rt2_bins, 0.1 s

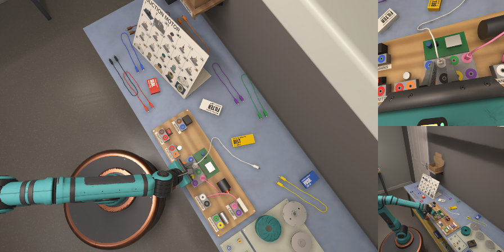R 407 -321 59, 59 -25 -77, -38 -92 0, 24. Base. Camera 328 -370 1268, 18 14 -97, 57 -82 -1

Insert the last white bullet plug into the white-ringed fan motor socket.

0 124 127 141 129 134 136 200 128 128 128
